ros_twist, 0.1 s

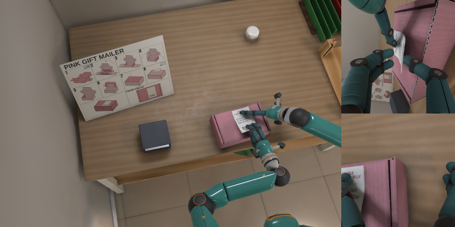R 601 -215 858, 56 19 -81, -7 -96 -27, 126, tips 0 -92 135, 12 88 138, -12 88 138. L 517 -120 916, 91 -6 -42, -42 2 -91, 15, tips 0 17 145, 12 -15 147, -12 -15 147. Base. Camera 281 317 2146, 32 -12 -94, -35 -94 0

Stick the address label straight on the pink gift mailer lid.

right_twist: {linear: {x: 0.000, y: 0.000, z: 0.000}, angular: {x: 0.00, y: 0.00, z: 0.00}}
right_gripper: {position: 0.126}
right_thumb: {thumb_x: 0.000, thumb_y: 0.000, thumb_z: 0.000}
right_index: {index_x: 0.000, index_y: 0.000, index_z: 0.000}
right_middle: {middle_x: 0.000, middle_y: 0.000, middle_z: 0.000}
left_twist: {linear: {x: -0.022, y: -0.002, z: 0.001}, angular: {x: 0.00, y: 0.00, z: 0.00}}
left_gripper: {position: 0.015}
left_thumb: {thumb_x: 0.000, thumb_y: 0.000, thumb_z: 0.000}
left_index: {index_x: 0.000, index_y: 0.000, index_z: 0.000}
left_middle: {middle_x: 0.000, middle_y: 0.000, middle_z: 0.000}
cmd_vel: {linear: {x: 0.000, y: 0.000}, angular: {z: 0.00}}
